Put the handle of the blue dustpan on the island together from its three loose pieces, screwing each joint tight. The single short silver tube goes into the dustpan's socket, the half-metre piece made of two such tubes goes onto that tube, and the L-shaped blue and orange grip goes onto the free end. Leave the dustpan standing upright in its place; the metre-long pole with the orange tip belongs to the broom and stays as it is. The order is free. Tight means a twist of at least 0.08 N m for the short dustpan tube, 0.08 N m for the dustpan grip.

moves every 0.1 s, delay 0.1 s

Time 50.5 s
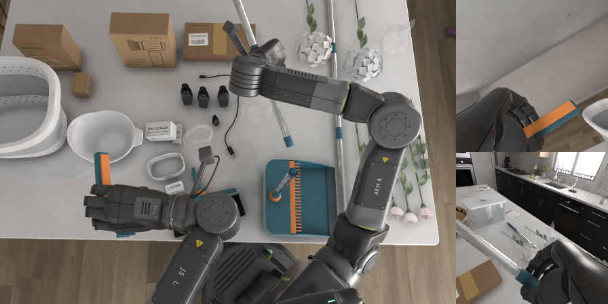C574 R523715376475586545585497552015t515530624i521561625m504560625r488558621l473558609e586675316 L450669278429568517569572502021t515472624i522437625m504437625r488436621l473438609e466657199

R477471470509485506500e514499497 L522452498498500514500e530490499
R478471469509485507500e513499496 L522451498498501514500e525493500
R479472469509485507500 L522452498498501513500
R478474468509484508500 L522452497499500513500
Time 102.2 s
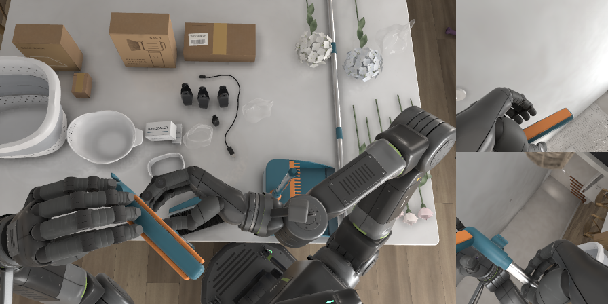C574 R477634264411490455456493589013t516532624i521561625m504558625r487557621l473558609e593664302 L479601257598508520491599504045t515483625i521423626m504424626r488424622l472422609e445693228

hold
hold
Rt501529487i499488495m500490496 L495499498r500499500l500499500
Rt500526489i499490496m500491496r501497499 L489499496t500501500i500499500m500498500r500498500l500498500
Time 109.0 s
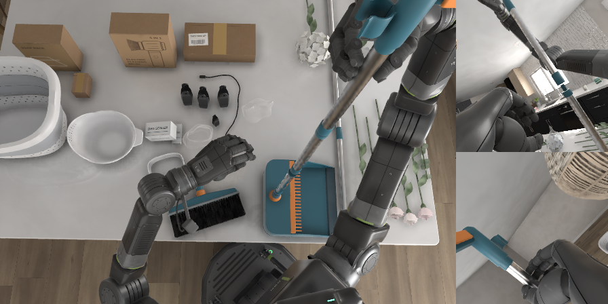C574 R543594301462489408409487540014t515531624i521561624m504559626r487557622l473558609e596679317 L516716307570564532447576463020t515470624i521436626m504435625r488435622l472433609e440753231

hold
R499499497
R499500497
R499501497
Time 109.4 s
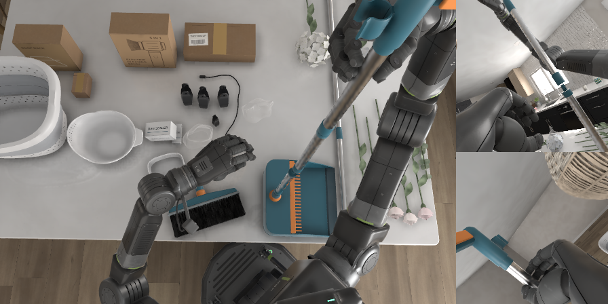C574 R543594300462489408409487540013t515531624i521561624m504559625r487557621l473558609e596679317 L516716307570564532447576463020t515470624i521436626m504435625r488435622l472433609e440753231

R500502497
R501502498
R500503498
R499498498
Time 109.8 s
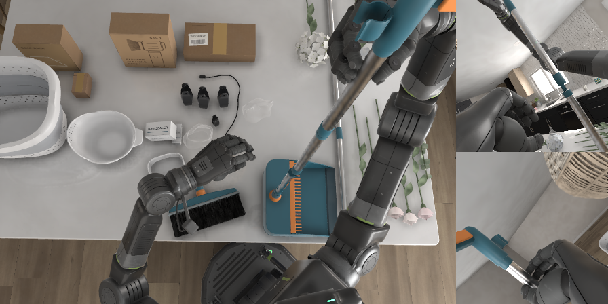C574 R543595300462488408409487540013t515532624i521562624m504559625r487557621l473558609e596681318 L516716306570564532447576463020t515470624i521436626m504435625r488435622l472433609e440753231

R499498498
hold
hold
hold
hold
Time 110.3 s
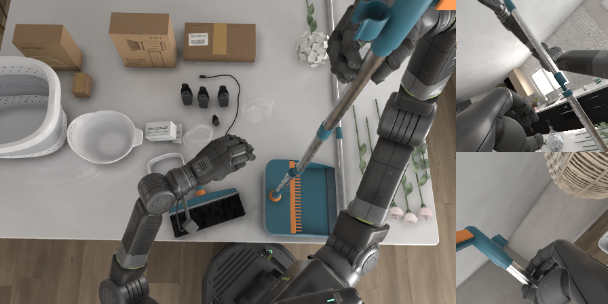C574 R543595300462489408409487540013t515532624i521562624m504559625r487557621l473558609e596680318 L516716307570564532447576463020t515470624i521436626m504435625r488435622l472433609e440753231

R500497497
R500496497
hold
hold
hold
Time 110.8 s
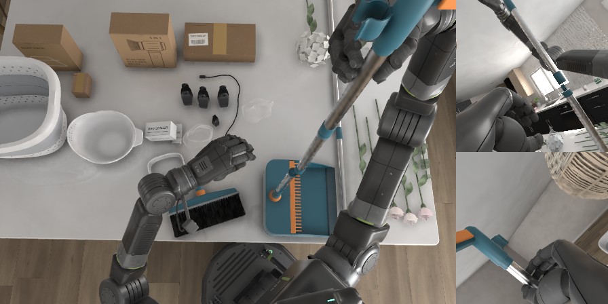C574 R543594300462489408409487540013t515532624i521562624m504559625r487557621l473558609e596679317 L516716307570564532447576463020t515470624i521436626m504435625r488435622l472433609e440753231

R500499498500500501500
hold
R501499498500500501500
hold
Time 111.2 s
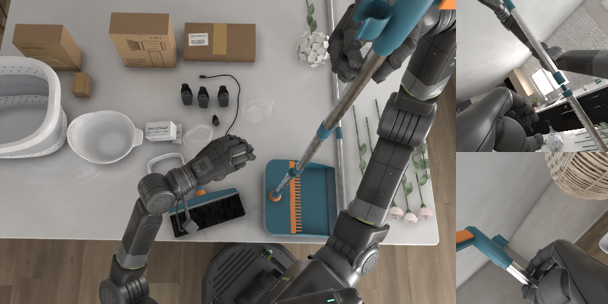C574 R543594300462488408409487540013t515532624i521562624m504559625r487557621l473558609e596680317 L516716307570564532447576463020t515470624i521436626m504435625r488435622l472433609e440753231

R501499498500500501500
hold
R500499497
hold
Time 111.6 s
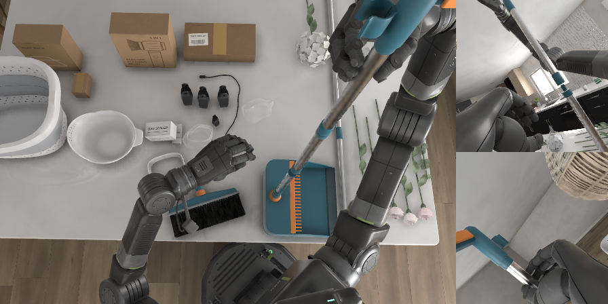C574 R543594301462488408409486540013t515532624i521562624m504559625r487557621l473558609e596681318 L516716307570564532447576463020t515470624i521436626m504435625r488435622l472433609e440753231

hold
hold
Rt498518494
hold
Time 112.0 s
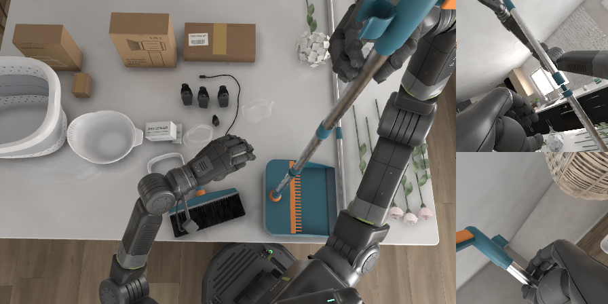C574 R543594300462488408409486540013t515532624i521562624m504559625r487557621l473558609e596681318 L516716306570564532447576463020t515470624i521436626m504435625r488435622l472433609e440753231

hold
R499499498
hold
R498499498
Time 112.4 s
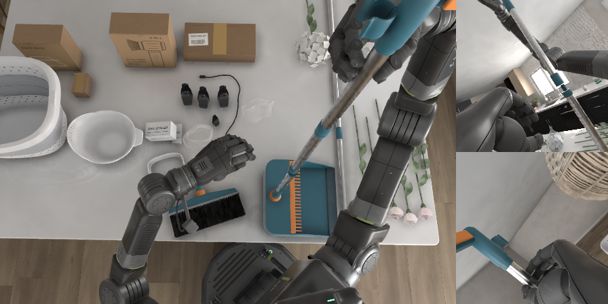C574 R543594300462488408409486540013t515532624i521562624m504559625r487557621l473558609e596681318 L516716307570564532447576463020t515470624i521436626m504435625r488435622l472433609e440753231

hold
hold
R500499497
hold
